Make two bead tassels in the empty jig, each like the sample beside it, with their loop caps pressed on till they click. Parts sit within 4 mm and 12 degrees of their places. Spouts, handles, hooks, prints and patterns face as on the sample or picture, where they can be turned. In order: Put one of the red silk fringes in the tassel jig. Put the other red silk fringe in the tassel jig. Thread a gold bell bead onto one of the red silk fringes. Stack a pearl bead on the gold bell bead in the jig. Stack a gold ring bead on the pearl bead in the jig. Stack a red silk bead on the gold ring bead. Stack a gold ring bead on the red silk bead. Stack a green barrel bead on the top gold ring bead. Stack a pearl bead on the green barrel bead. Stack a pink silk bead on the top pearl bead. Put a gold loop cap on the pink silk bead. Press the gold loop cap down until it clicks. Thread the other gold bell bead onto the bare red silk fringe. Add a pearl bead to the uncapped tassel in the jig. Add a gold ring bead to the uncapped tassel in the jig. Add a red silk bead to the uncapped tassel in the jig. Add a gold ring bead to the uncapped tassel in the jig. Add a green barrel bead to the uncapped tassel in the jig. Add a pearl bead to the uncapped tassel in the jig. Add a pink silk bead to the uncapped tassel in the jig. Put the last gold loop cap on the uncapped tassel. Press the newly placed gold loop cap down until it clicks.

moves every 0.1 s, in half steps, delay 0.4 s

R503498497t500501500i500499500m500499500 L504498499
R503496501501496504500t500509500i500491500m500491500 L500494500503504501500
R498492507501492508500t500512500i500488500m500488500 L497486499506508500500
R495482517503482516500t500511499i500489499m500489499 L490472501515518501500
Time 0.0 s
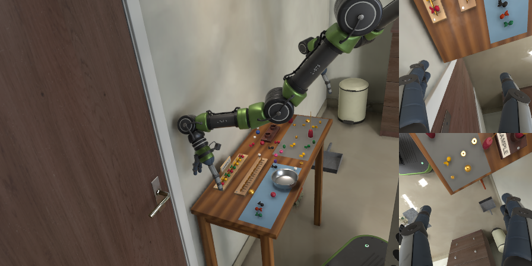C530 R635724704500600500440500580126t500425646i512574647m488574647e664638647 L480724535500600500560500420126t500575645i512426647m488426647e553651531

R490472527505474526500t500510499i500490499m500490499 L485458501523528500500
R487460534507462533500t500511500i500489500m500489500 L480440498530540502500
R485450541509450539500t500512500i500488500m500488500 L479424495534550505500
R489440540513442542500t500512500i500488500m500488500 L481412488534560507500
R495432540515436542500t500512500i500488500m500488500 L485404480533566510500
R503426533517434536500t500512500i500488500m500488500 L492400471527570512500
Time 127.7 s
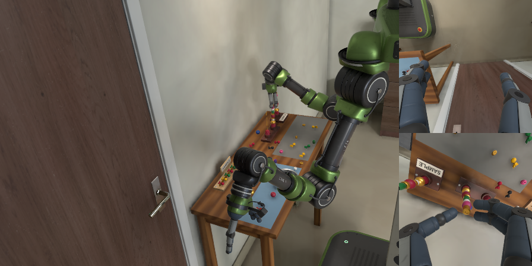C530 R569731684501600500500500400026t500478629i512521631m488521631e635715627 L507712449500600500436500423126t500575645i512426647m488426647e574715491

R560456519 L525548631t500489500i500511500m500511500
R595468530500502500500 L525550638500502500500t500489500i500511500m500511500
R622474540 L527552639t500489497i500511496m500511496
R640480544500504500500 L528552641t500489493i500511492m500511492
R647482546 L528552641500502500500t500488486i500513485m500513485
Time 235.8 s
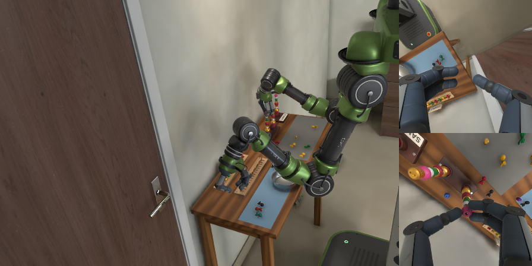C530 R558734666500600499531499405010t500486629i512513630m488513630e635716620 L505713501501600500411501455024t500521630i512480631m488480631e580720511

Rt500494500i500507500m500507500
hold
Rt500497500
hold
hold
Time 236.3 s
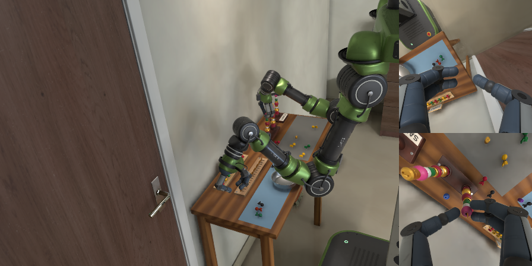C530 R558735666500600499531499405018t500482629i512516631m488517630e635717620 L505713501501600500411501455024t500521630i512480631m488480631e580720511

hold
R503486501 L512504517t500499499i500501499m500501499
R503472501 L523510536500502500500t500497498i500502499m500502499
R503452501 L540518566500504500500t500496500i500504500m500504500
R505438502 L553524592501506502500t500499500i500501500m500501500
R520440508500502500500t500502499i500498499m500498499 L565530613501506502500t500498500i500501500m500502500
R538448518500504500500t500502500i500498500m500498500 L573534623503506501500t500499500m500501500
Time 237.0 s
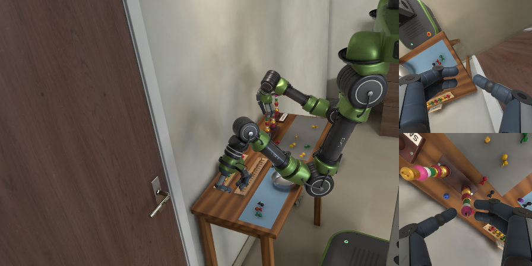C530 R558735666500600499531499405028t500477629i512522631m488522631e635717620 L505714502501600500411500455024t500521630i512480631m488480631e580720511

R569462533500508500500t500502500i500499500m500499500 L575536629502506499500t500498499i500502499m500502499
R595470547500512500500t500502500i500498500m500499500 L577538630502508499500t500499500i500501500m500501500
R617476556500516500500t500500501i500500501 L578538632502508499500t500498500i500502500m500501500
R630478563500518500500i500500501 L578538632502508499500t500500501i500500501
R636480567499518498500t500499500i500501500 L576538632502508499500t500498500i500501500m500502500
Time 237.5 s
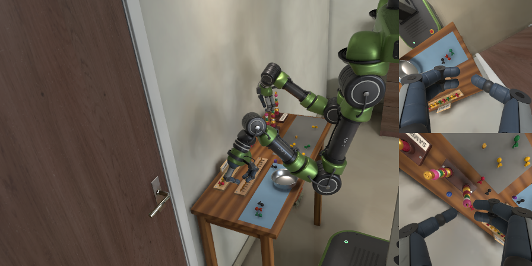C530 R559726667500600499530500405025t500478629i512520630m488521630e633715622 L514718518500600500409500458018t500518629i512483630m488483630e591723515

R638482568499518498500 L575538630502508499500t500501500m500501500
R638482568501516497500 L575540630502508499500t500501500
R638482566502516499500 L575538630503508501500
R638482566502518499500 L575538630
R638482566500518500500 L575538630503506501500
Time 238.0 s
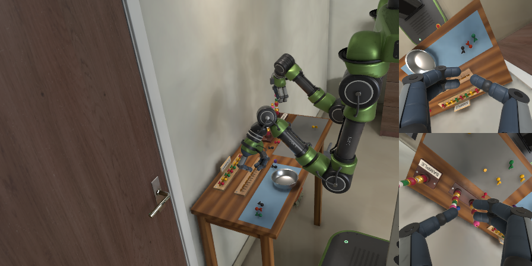C530 R580721678499600499521499402024t500479630i512520631m488520630e641718624 L528726544500600500407500462015t500516629i512484631m488484630e602725518

R638482568499518498500 L575540630502506499500
R638482566499518498500 L575540630502508499500
R633482566501516497500 L577538628504508499500
R627484559502516499500 L577536628
R606486550502514499500 L578536627502506499500
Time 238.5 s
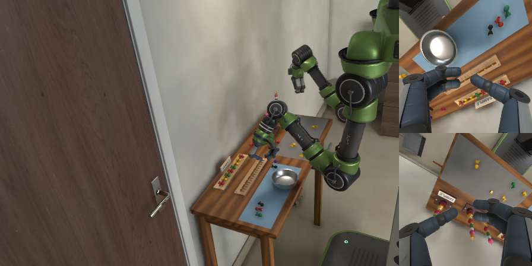C530 R606717691499600499510500400025t500479629i512520631m488520630e651720628 L542733569499600501406500467015t500517629i512485630m488485630e606725520

R583488539 L578536627502506499500
R553492524 L579536629502506499500
L579534629502506499500
L579532629
R501498497500502500500 L578532627502506499500
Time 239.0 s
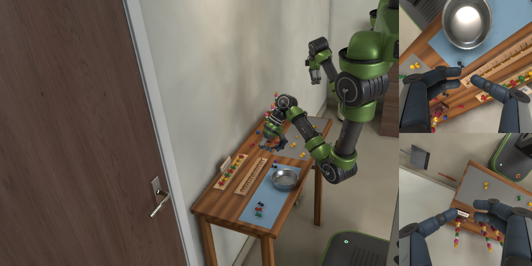C530 R630715704499600499499499400025t500479629i512520631m488520630e658720633 L556741595499600501404500471015t500517629i512485630m488485630e605724529

L580530627
L580530627499504498500
L582530626499504498500
R501498497 L582532626
L581534622500504500500
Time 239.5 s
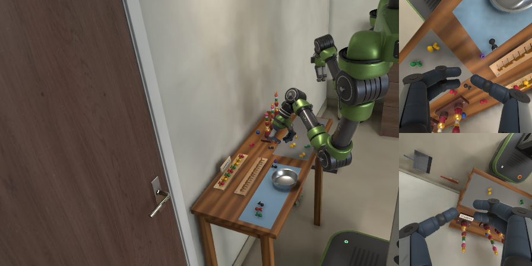C530 R637714708500600500496500400025t500479629i512520631m488520630e660720635 L570748620499600501403500474015t500517629i512485630m488485630e606720544

L576534613
L561536591499502498500
L547534566
L528524537
hold
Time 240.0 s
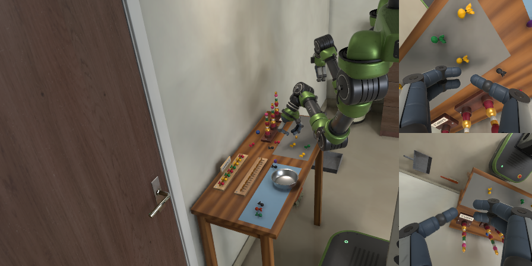C530 R637714708500600499496499400025t500479629i512520631m488520630e660720635 L585754645500600500403500477015t500517629i512485630m488485630e609710563

hold
hold
hold
hold
hold
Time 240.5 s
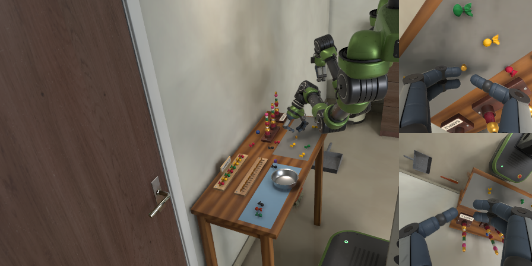C530 R637714708500600499496499400025t500479629i512520631m488520630e660720635 L594760658501600499403500477015t500517629i512485630m488485630e612700576

hold
R499496496 L499498496
hold
hold
R501498496
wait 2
L499512498
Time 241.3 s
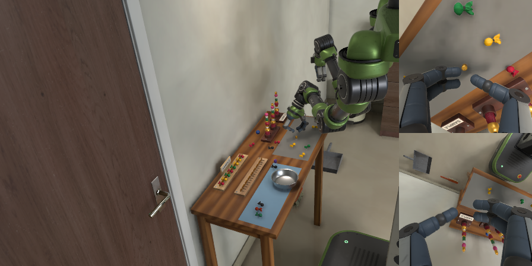C530 R637714707500600499496499400025t500479629i512520631m488520630e660720635 L594761659501600500403501478015t500517629i512485630m488485630e612700576

L499528498
L499542496
L501548496
L501542496
L501532497
L501522497
L501516497
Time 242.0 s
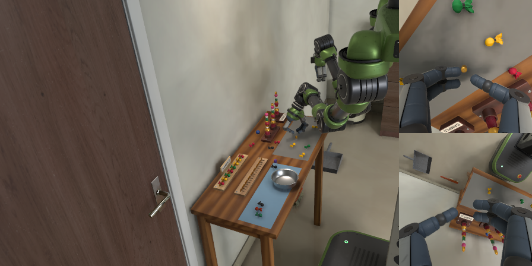C530 R637714707500600499496499400025t500479629i512520631m488520630e660720635 L594764659501600500403501478015t500517629i512485630m488485630e612700576

L501510497
hold
Lt500500501
Lt500497501i500504500m500504500
Lt500496501
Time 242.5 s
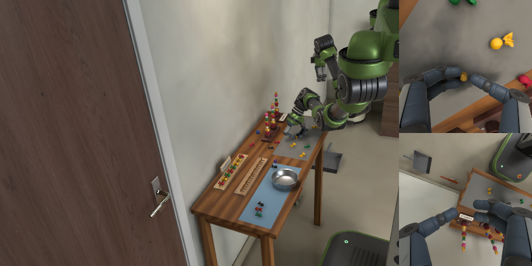C530 R637714707500600499496499400025t500479629i512520631m488520630e660720635 L594770658501600500403501478015t500517629i512485630m488485630e612699577

Lt500496500i500505500m500504500
Lt500496500i500505500m500504500
Lt500496500i500505500m500504500
Lt500501501i500505500m500505500
Li500505500m500499500
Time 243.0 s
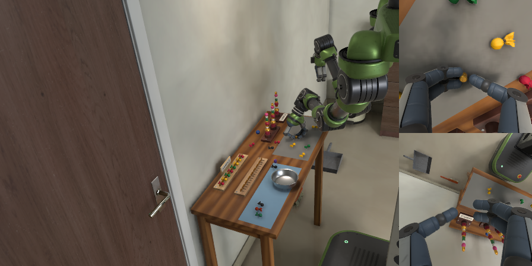C530 R637714707500600499496499400025t500479629i512520631m488520630e660720635 L594771659501600500403501477008t500514629i512488630m488488630e612699578

L501502496t500499499i500501499m500500499
Lm500500499
Lt500498500
Lm500501500
hold
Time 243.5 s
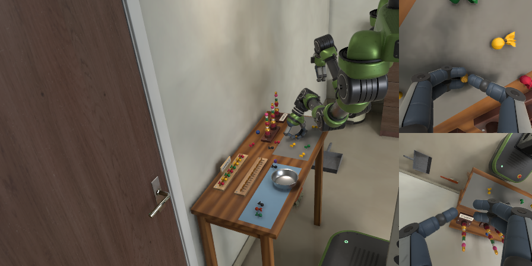C530 R637714707500600499496499400025t500479629i512520631m488520630e660720635 L594771659501600500403501478003t500512629i512493631m488491631e612699578

hold
L501488496
L501472496499502503500
L494444500501508502500
L487420505501518502500
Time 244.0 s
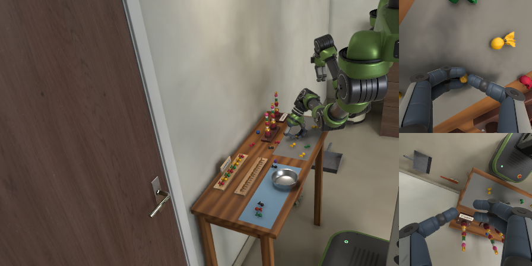C530 R637714707500600499496499400025t500479629i512520631m488520630e660720635 L594771659501600500403501478003t500511629i512492631m488490630e612699577

L477408508500530500500
L469406509500540500500
L462408511500548500500
L458414513500552500500
L455418511500554500500
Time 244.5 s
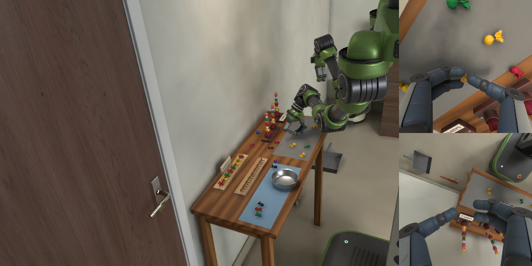C530 R637714707500600499496499400025t500479629i512520631m488520630e660720635 L593763659500600500402500482003t500511629i512492631m488490631e612700576

L451424513501552502500
L449426512501552502500
L446428510501552502500
L441432508500554500500
L437434507500554500500
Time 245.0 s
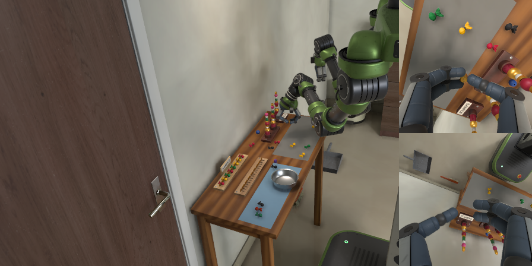C530 R637714707500600499496499400025t500479629i512520631m488520630e660720635 L585746662500600499401500514003t500511629i512492631m488490631e609702574

L432438507500552500500
L430442505502552499500
L430448505503550501500
L432456505503548501500
L442468503503540501500
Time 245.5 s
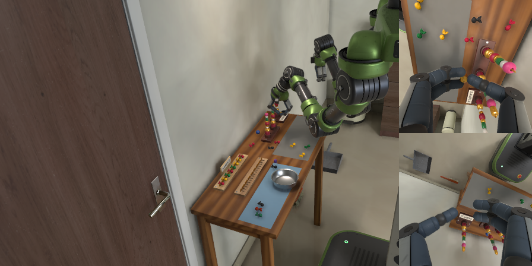C530 R637714707500600499496499400025t500479629i512520631m488520630e660720635 L576735664500600499410500544003t500511629i512492631m488490631e604702574

L454478501502532499500
L470488500502520499500
hold
L495498498500504500500
hold
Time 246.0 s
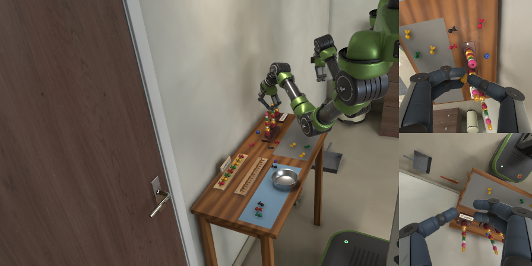C530 R637714707500600499496499400025t500479629i512520631m488520630e660720635 L562725665500600500431500572003t500511629i512492631m488490631e596700574

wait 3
L501498497500494500500
L501500497500488500500
L497508499500486500500
L493518498
L493522498
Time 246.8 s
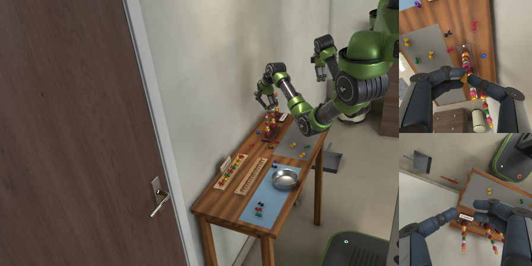C530 R637714707500600499496499400025t500479629i512520631m488520630e660720635 L559724666500600500436500577003t500511629i512492631m488490631e594699574

L493520498
L497516497
L499514496
L501516496
L501516497
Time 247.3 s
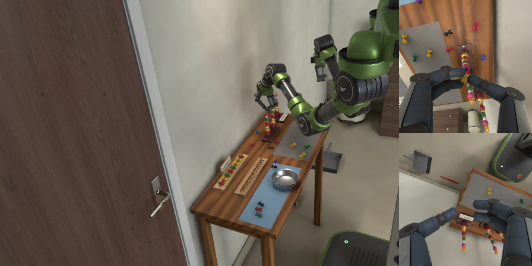C530 R637714707500600499496499400025t500479629i512520631m488520630e660720635 L558726666500600500431500572003t500511629i512492631m488490631e594699574

L499512498t500503500i500496500m500496500
L499506498t500512500i500487500m500487500
Lt500517500i500482500m500482500
Lt500515500i500484500m500485500
hold
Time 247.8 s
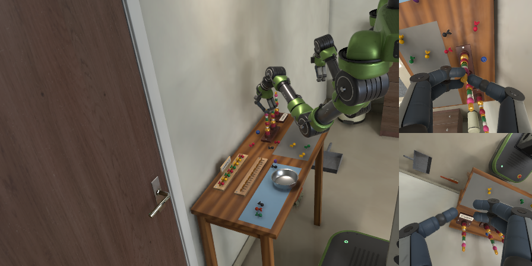C530 R637714707500600499496499400025t500479629i512520631m488520630e660720635 L557729666500600500431500572003t500511629i512492631m488490631e594700574

hold
hold
hold
hold
L496516501t500508507i500491507m500492507
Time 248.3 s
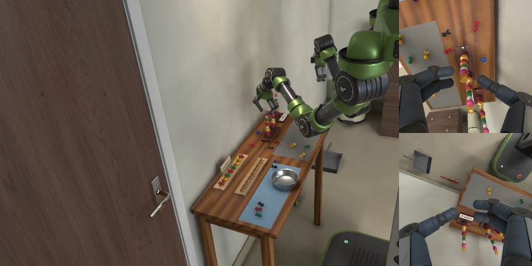C530 R637714707500600499496499400025t500479629i512520631m488520630e660720635 L557731666500600500431500572039t500529629i512473631m488473631e594700573

L494536506t500509508
L491558510i500493506m500493506
L489570510
L492576507i500499501
L497574503
L500560500
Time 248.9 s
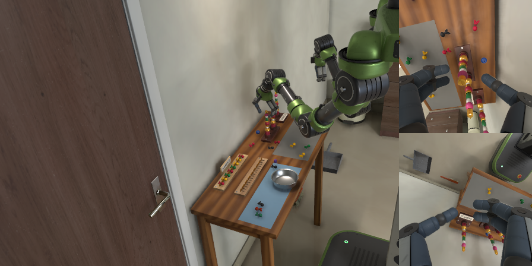C530 R637714707500600499496499400025t500479629i512520631m488520630e660720635 L557734666500600500431500572057t500538636i512464637m488464637e594700573

L501544497
L501532496
L501526496
L501524496
L501522496
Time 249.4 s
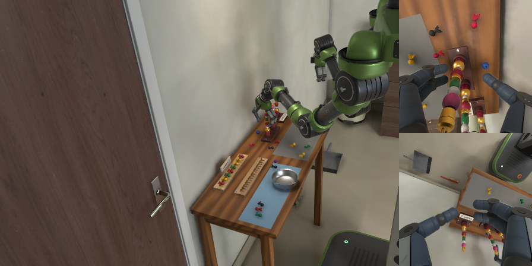C530 R637714707500600499496499400025t500479629i512520631m488520630e660720635 L556747668500600500431500572060t500539637i512462638m488462638e594700573

L502526493
L502530493
L501538491
L501544491
L502550489
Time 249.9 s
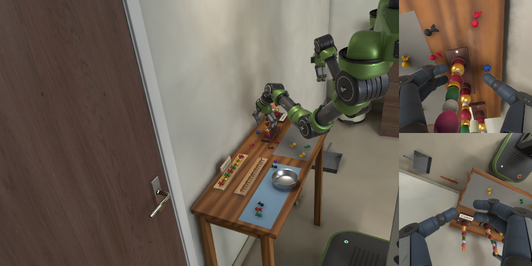C530 R637714707500600499496499400025t500479629i512520631m488520630e660720635 L556752668500600501431499572060t500539637i512462638m488462638e594701572

L504550488
hold
hold
L504540486
L502528487
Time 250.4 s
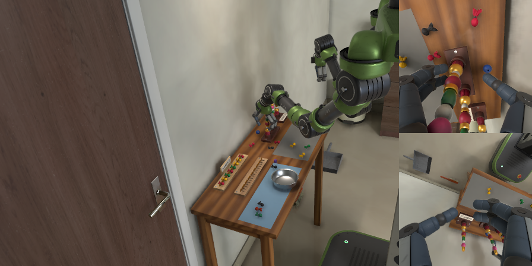C530 R637714707500600499496499400025t500479629i512520631m488520630e660720635 L555753669500600501431499572060t500539637i512462638m488462638e594700573

L500516489
L501504491
L502490493
L501480496
L501472496
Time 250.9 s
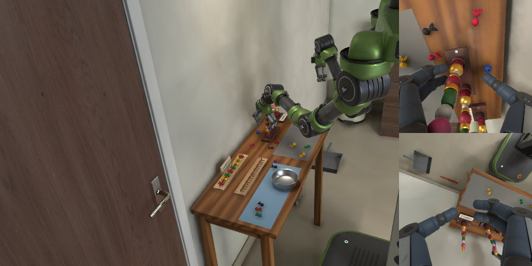C530 R637714707499600499496499400025t500479629i512520631m488520630e660720635 L556753668500600500431500572060t500539637i512462638m488462638e593700573

L501466497
L502470495
L501474497
hold
L499490498
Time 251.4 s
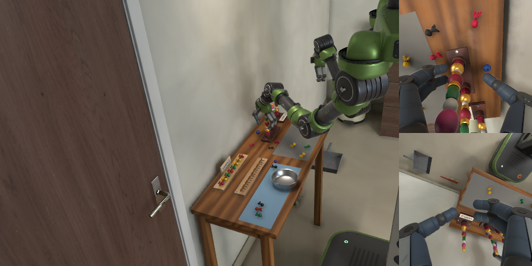C530 R637714707500600499496499400025t500479629i512520631m488520630e660720635 L555750668500600500431500572060t500539637i512462638m488462638e594700573

hold
hold
hold
hold
L503508497
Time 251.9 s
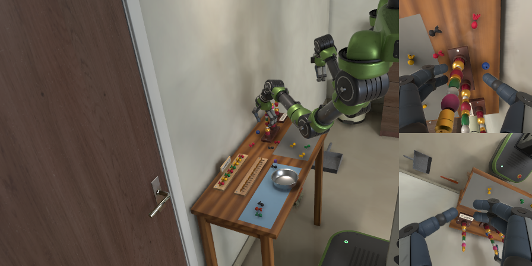C530 R637714707500600499496499400025t500479629i512520631m488520630e660720635 L555747668500600500431500572060t500539637i512462638m488462638e594700573

L503516497
L503522497
L503524497
L503524497
L502524495
L501522496
L502524493
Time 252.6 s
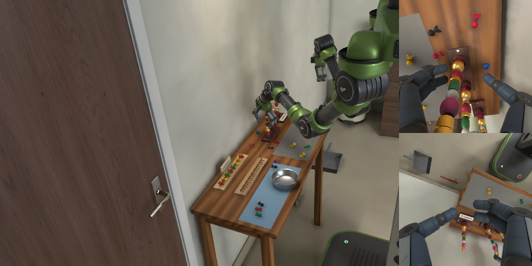C530 R637714707500600499496499400025t500479629i512520631m488520630e660720635 L556748668500600500431500572060t500539637i512462638m488462638e594701573

L501530491
L501536491
L500544489
L502550489
L502552489
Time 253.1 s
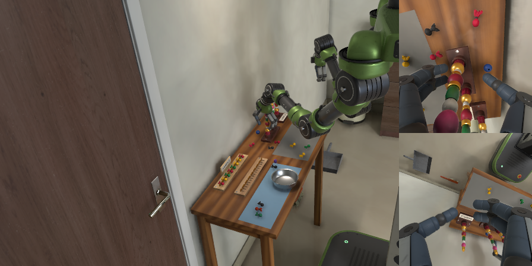C530 R637714707500600499496499400025t500479629i512520631m488520630e660720635 L556752668500600501431499572060t500539637i512462638m488462638e594701572

L505556485
L505558483
L505556483
L503546484
L498502501500500500500
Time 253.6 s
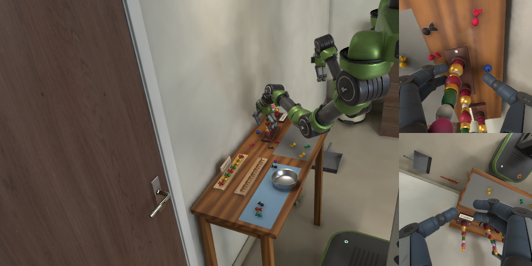C530 R637714707500600499496499400025t500479629i512520631m488520630e660720635 L556753668500600501431499572060t500539637i512462638m488462638e594700573

hold
hold
R499498498
hold
L504504492
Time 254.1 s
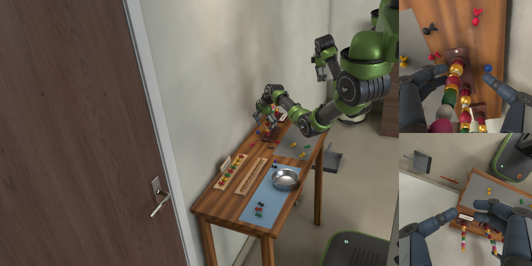C530 R637714707499600499496499400025t500479629i512520631m488520630e660720635 L556753668501600500431500572060t500539637i512462638m488462638e593699574

L502502495
L501500496
hold
L501498496
L502490489
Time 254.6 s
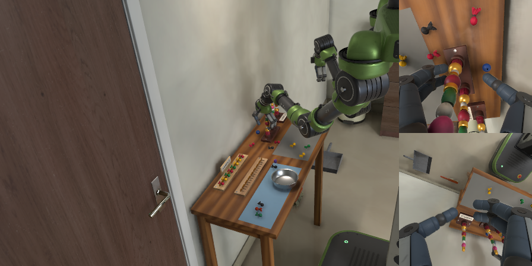C530 R637714707500600499496499400025t500479629i512520631m488520630e660720635 L555752669500600501431500572060t500539637i512462638m488462638e594700573

L504478486
L504468486
L501468491
hold
hold
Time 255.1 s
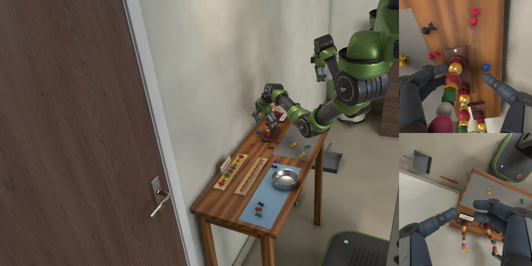C530 R637714707500600499496499400025t500479629i512520631m488520630e660720635 L555752669500600501431500572060t500539637i512462638m488462638e594700573

L501494497
L501496497
hold
hold
L502482495t500494492i500506492m500506492
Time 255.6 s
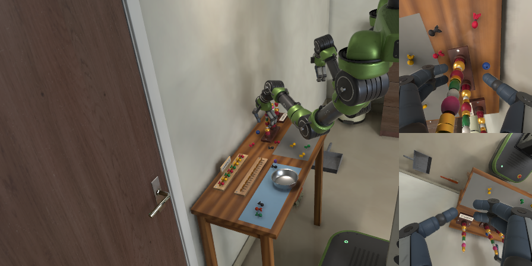C530 R637714707500600499496499400025t500479629i512520631m488520630e660720635 L556747668500600501431500572060t500539637i512462638m488462638e594701572

L506464494t500488492i500512492m500512492
L509438490t500488494i500511494m500511494
L512422487t500490498i500510498m500510498
L512420487i500506499m500506499
L512430487t500495500i500505500m500505500
L507452491t500498500i500501500m500501500
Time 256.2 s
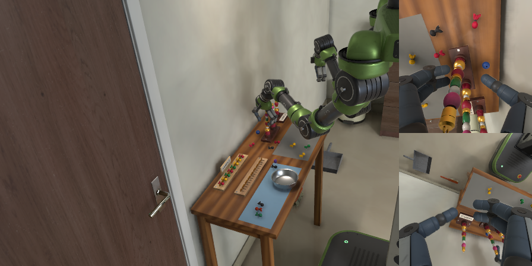C530 R637714707500600499496499400025t500479629i512520631m488520630e660720635 L556746668500600501431500572052t500535633i512466634m488467634e594701572

Lt500495498i500503499m500503499
Lt500498499i500501499m500501499
Lt500495498i500504499m500504499
Lt500499500i500501500m500501500
Lt500496498i500503499m500503499
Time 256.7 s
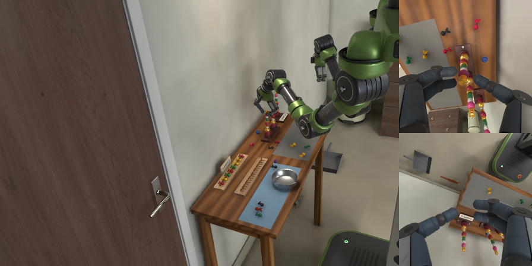C530 R637714707500600499496499400025t500479629i512520631m488520630e660720635 L558732666500600501431499572026t500522630i512478631m488479631e594701573

Lt500502501i500500501m500500501
hold
L501500496t500498502i500503501m500503501
Li500505500m500505500
Lt500496500i500505500m500505500
Lt500495500i500505500m500505500
Lt500495500i500505500m500505500
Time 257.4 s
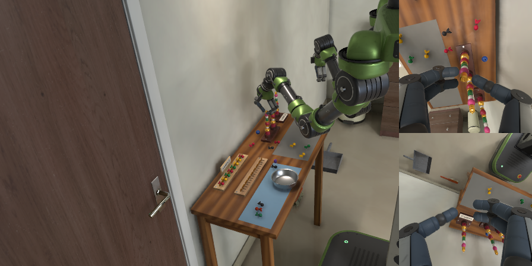C530 R637714707500600499496499400025t500479629i512520631m488520630e660720635 L558731666500600501431500572021t500519629i512481630m488481630e594700573

Lt500495500i500505500m500505500
Lt500495500i500505500m500505500
Lt500501500i500500499m500505500
Lt500499499i500501499m500500499
Lt500498498m500500499
